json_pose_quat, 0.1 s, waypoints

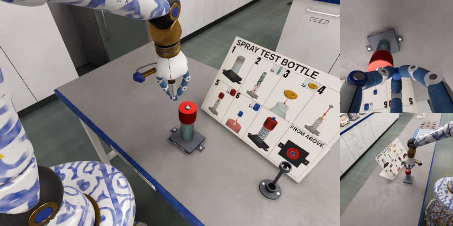R 448 145 207, 13 7 -99, 48 87 13, 9, tips 0 -12 146, 11 6 146, -11 6 146. Base. Camera 223 -265 593, 32 63 -71, 87 -49 -4
{"arm": {"position": [0.448, 0.145, 0.207], "rotation": [0.053, 0.252, 0.965, 0.052], "gripper": 0.009, "thumb": [0.000, -0.012, 0.146], "index": [0.011, 0.006, 0.146], "middle": [-0.011, 0.006, 0.146]}, "base": [0.000, 0.000, 0.000]}

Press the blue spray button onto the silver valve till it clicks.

{"arm": {"position": [0.471, 0.115, 0.203], "rotation": [0.003, 0.133, 0.991, 0.007], "gripper": 0.000, "thumb": [0.000, 0.002, 0.138], "index": [-0.007, -0.003, 0.134], "middle": [0.007, -0.004, 0.135]}}
